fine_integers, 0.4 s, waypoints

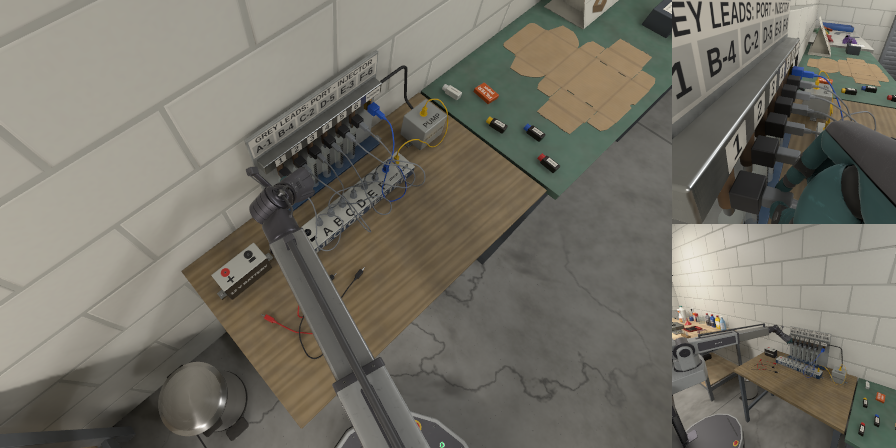R 933 -124 1002, 53 6 -84, 10 -100 0, 0, tips 13 42 119, 16 63 122, 7 32 70, -8 28 64, -17 31 56. Base. Camera 362 40 1949, 38 -20 -90, -50 -87 -2
93341,-12362,100183,-29844,-1479,-8652,0,1270,4166,11945,1556,6332,12238,698,3197,7005,-755,2839,6359,-1684,3095,5620,0,0,0

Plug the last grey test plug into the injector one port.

93883,-11999,100095,-29807,-1475,-8690,0,2010,7060,10277,2279,2661,10611,701,3177,7057,-789,2852,6293,-1607,3102,5663,14,4,3
